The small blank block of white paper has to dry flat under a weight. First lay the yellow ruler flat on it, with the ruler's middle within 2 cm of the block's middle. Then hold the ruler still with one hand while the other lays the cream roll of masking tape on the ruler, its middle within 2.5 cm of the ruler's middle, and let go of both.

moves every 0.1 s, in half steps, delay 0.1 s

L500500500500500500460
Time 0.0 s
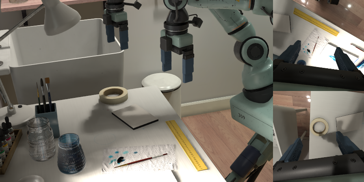C526 R475649655500600500551500414094e549592658 L523639556500600500552500414094e597591551

L500502500500506500460
L500508502498514502467
R500500500 L500516504498524504500
L501524506497536506500
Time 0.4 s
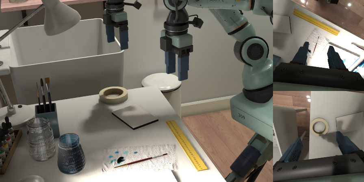C526 R475649655500600500551500414094e549592658 L523640557500600499548500412051e597591551

L501534508497544508500
L502544512497550510500
L502556516499552510500
L502564518499552510500
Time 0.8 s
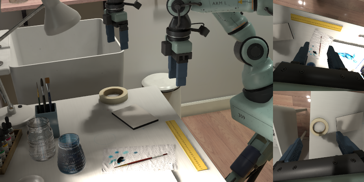C526 R475649655500600500551500414094e549592658 L523646558495600498526500403051e600590549

L504568519499550510500
L503570521499550510500
L503570521501550510500
L503570521501552510500
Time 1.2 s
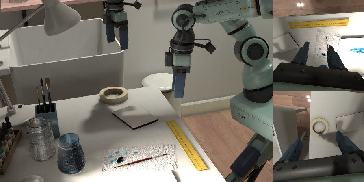C526 R475649655500600500551500414094e549592658 L524655561490600500501500400051e602589547

L503570521503552508500
L505570521503550508500
L505570523503550508500
L505570521503550508500
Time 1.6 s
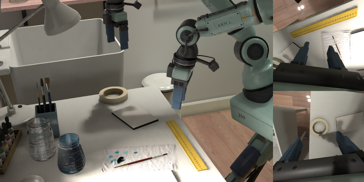C526 R475649655500600500551500414094e549592658 L524667564486599504472500404051e603590544

L503570521505552509500
L503570521505552509500
L504570519507550509500
L506570519507550509500
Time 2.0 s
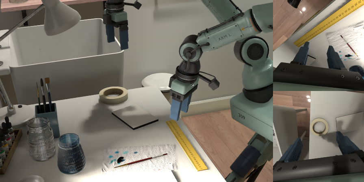C526 R475649655500600500551500414094e549592658 L525679568483598512443500418051e601592542

L506566517507550507500
L504562515507552507500
L504556513507552507500
L503548510507550505500
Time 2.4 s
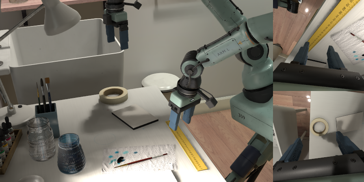C526 R475649655500600500551500414094e549592658 L526689570483597519425500434051e598596538

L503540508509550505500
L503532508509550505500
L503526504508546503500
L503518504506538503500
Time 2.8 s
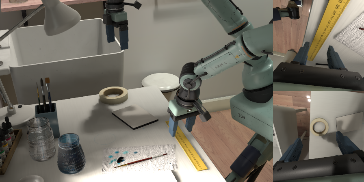C526 R475649655500600500551500414094e549592658 L526697572488595529408500461051e594602533

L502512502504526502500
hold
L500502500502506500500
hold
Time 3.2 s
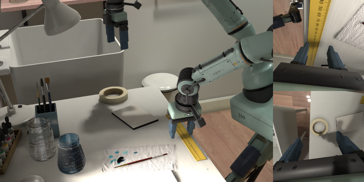C526 R475649655500600500551500414094e549592658 L527698572491594532403500474051e593606530

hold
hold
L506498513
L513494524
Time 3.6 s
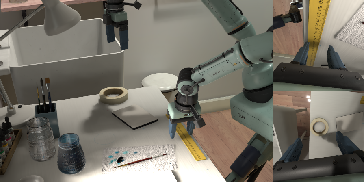C526 R475649655500600500551500414094e549592658 L526698572492594533403500475051e592606530

L516496532
L516500530
L511504522
hold
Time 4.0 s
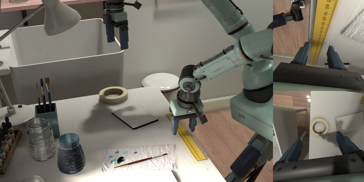C526 R475649655500600500551500414094e549592658 L529698577492594533403500475051e593605531

hold
hold
hold
L500502500500502500494
L500506500
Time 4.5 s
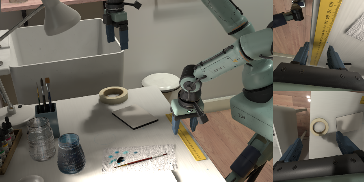C526 R475649655500600500551500414094e549592658 L529698578492594533403500475051e593605532

L500510500
L498514500
L500516500
L500516500
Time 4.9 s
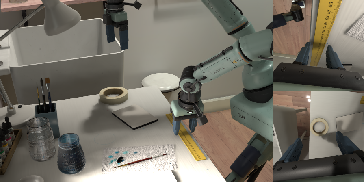C526 R475649655500600500551500414094e549592658 L529699578492594533403500476045e592605531

L500516500
L500516500
L500500500
hold
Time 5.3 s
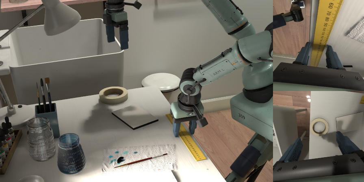C526 R475649655500600500551500414094e549592658 L529701578492594533403500476045e591606531

hold
hold
hold
hold
L500500500500500500479
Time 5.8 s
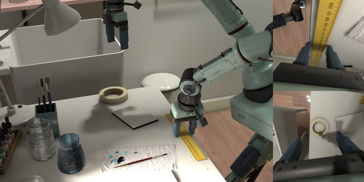C526 R475649655500600500551500414094e549592658 L529701578492594533403500476045e591606531

hold
hold
hold
L500496500
L500486500
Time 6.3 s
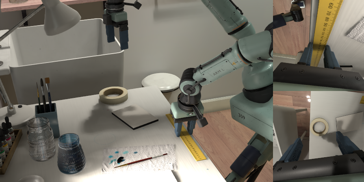C526 R475649655500600500551500414094e549592658 L529701578492594533403500476033e591606531

L500470500
L500452500
L500444500
L500448500
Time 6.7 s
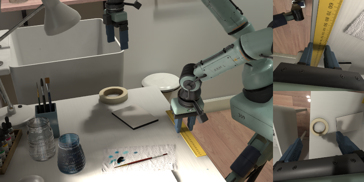C526 R475649655500600500551500414094e549592658 L529697578492594533403500476033e593604532

L500462500
hold
hold
hold
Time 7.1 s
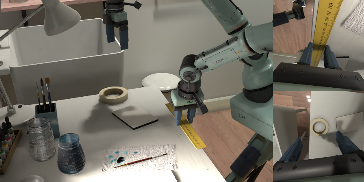C526 R475649655500600500551500414094e549592658 L529690578492594533403500476033e596601532

hold
R498506500500500502460 L489500509500492500500
R496514501498500504460 L473500521500482500500
R492528503495500507474 L448498542500470500500
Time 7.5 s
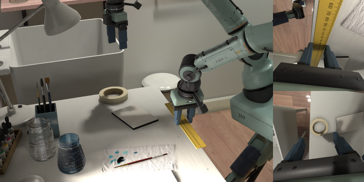C526 R474649655500600500551500414062e549592658 L529690579491594533404500474033e596601532

R485542506493500511500 L424498559500460500500
R481558508492500513500 L406498573500452500500
R477570509492500513500 L397498582500450502500
R474578511492500513500 L393498585500450502500
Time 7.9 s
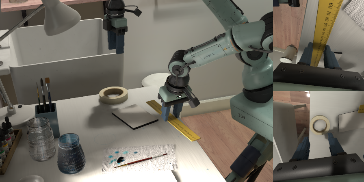C526 R473655656495600497551500414052e550591659 L519690586486594531410501457033e589603539

R474584511492500513500 L392498587500450502500
R474586511492500515500 L395500586500450502500
R474588511492500515500 L399504580500448502500
R474586511492500513500 L411516569500450502500
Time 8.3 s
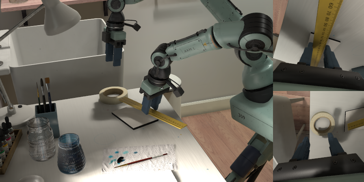C526 R468670658487599492551500414052e549593660 L500690601477594525428500431033e578608554

R474582511492500513500 L424528557500452502500
R476578511492500513500 L446538542500460500500
R479568509492500515500 L465544526500472500500
R483558506492500515500 L480538514500484500500
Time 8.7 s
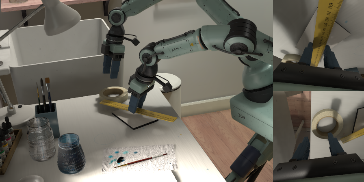C526 R464681659480597488551500414052e545596662 L489693610472594518446500416033e571617569

R485546504492500513500 L491530507500494502523
R490534503493500511500 L496518501
R492524503495500509500
R496514500 L500504500500500500500
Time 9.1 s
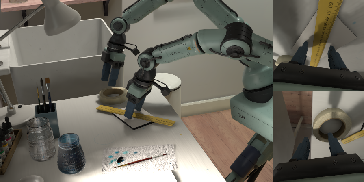C526 R462690660473595483551500414052e543598663 L486699612470594516451500413056e569621573

hold
hold
hold
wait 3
R500506502 L513498492
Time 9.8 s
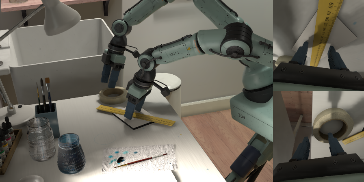C526 R461692660471594483551500414052e543599664 L486699612470594516451500413056e569621573

R500514502 L533494482
R500526502 L563494464
R500534502 L589496451
R500538502 L604500442
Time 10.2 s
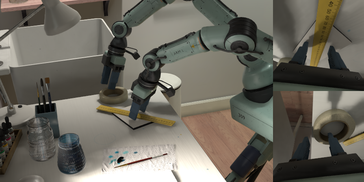C526 R461693660471594483552500414052e542599664 L490698609470594516451499413056e571616570

R500534502 L604506442
R500526502 L587508452
R500518500 L563510466
L537508480
